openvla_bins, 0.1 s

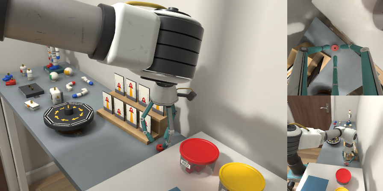R 56 144 921, -4 89 45, -63 33 -70, 41, tips 0 -27 199, 23 13 199, -23 14 199. Base. Camera 583, 4 -89 -45

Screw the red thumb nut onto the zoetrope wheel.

128 131 130 128 128 128 61 128 128 128 128 128 128 128 128 128 128 128 128
